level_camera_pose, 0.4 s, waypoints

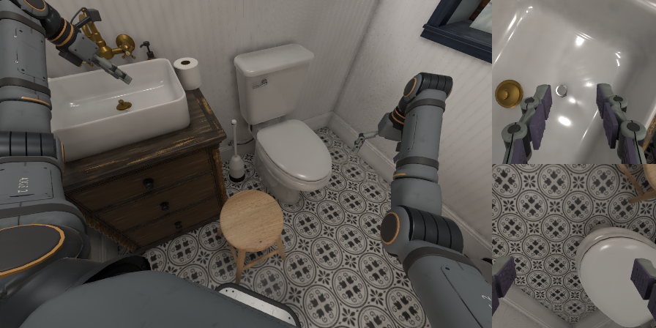R 404 474 402, 0 100 0, -94 0 34, 106. L -394 314 598, 29 87 41, 82 0 -57, 45. Camera 1306, 0 79 62, 100 0 0
R601618351500600500406500534106 L402579400529587541582500443045

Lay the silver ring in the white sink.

done
